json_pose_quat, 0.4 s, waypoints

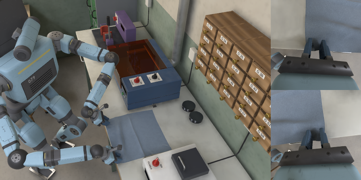R 779 -156 873, 47 47 -74, 71 -71 0, 25. L 573 52 873, 50 44 -74, 66 -75 0, 25. Camera 1220 -836 2205, -32 65 -69, 90 45 1
{"right": {"position": [0.779, -0.156, 0.873], "rotation": [0.137, -0.862, -0.358, -0.333], "gripper": 0.025}, "left": {"position": [0.573, 0.052, 0.873], "rotation": [0.126, -0.875, -0.327, -0.335], "gripper": 0.025}}

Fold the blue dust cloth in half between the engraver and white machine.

{"right": {"rotation": [0.137, -0.862, -0.358, -0.331]}, "left": {"rotation": [0.121, -0.878, -0.321, -0.335]}}
